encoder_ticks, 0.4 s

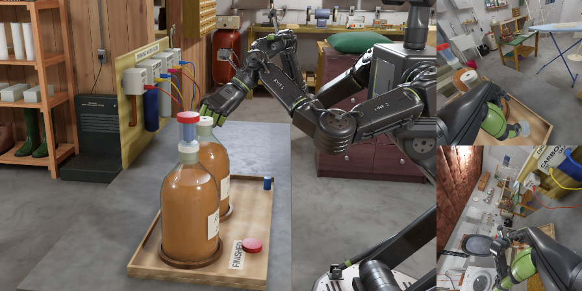R joints 44 22 1 119 -97 76 -82, 444 -86 411, -15 98 16, 93 19 -32, 96, tips 15 -12 123, 21 106 124, 4 106 125, -13 107 122, -28 104 102. L joints 72 25 -54 88 27 -101 99, 639 161 211, 34 -25 -91, -61 -79 -1, 36, tips 15 -11 124, 15 -82 125, 6 -43 74, -10 -40 65, -22 -39 59. Torso joints 345. Camera 600 1366 585, 0 -94 -34, -100 -1 1
2546,2299,2056,3403,946,2918,1117,96,15,-12,123,21,106,124,4,106,125,-13,107,122,-28,104,102,2872,2329,1439,3052,2358,901,3180,36,15,-11,124,15,-82,125,6,-43,74,-10,-40,65,-22,-39,59,345

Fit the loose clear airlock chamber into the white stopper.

2544,2299,2056,3404,946,2918,1116,96,15,-12,123,21,106,124,4,106,125,-13,107,122,-28,104,102,2801,2310,1394,3019,2311,995,3217,36,15,-11,124,15,-82,125,6,-43,74,-10,-40,66,-22,-39,59,345
